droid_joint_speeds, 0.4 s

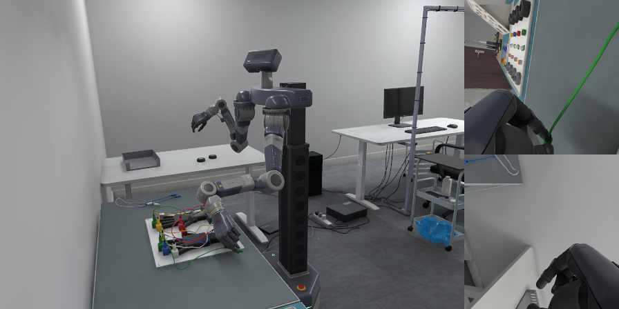R joints 94 42 -37 136 50 -105 -42, 321 -446 1075, 20 -61 -77, 95 31 1, 12, tips 15 28 124, 15 65 126, 6 44 74, -10 40 67, -21 39 60. L joints 52 42 -47 59 -21 -94 42, 418 572 816, -56 21 -80, -35 -94 0, 0, tips 14 -37 125, 16 -58 127, 6 -44 65, -10 -41 57, -22 -41 52. Torso joints 580. Base. Camera 753 1617 1451, -29 -92 -25, -95 31 -4

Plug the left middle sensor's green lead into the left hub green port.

[0.00, 0.00, 0.00, 0.00, 0.00, 0.00, 0.00, 0.88, 0.000, 0.000, 0.000, 0.000, 0.000, 0.000, 0.000, 0.000, 0.000, 0.000, 0.000, 0.000, 0.000, 0.000, 0.000, 0.17, -0.14, 0.03, 0.40, 0.04, 0.04, -0.11, 1.00, 0.001, 0.007, 0.004, 0.000, -0.012, 0.006, 0.000, -0.003, -0.002, 0.000, -0.005, -0.004, -0.001, -0.002, -0.002, 0.000, 0.000, 0.000, 0.000]
